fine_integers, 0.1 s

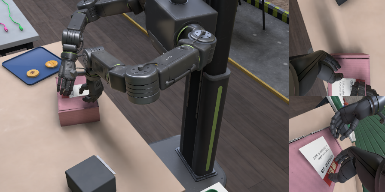R 493 -57 85, 35 -2 -94, 15 99 3, 37, tips 12 15 105, 17 65 105, 3 65 105, -10 65 103, -23 66 92. L 445 30 107, 38 -64 -67, 35 -57 74, 14, tips 13 -26 105, 18 -52 105, 3 -52 106, -11 -53 102, -23 -54 92. Base. Camera 658 1143 986, -30 -72 -62, -93 38 0
49284,-5662,8533,2131,27791,41,3741,1219,1453,10453,1736,6456,10526,319,6453,10493,-1048,6507,10251,-2306,6650,9191,44532,3021,10688,22321,6311,2728,1352,1285,-2620,10455,1764,-5241,10531,327,-5223,10573,-1057,-5293,10189,-2273,-5449,9208,0,0,0

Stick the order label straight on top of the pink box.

47957,-5533,7651,2115,27868,17,3694,1819,1553,10453,1820,6488,10576,317,6451,10497,-1050,6489,10249,-2312,6632,9192,45726,3244,8782,22648,6499,2834,1358,1293,-2561,10451,1769,-5313,10518,276,-5270,10502,-1055,-5297,10186,-2258,-5475,9207,-14,10,1
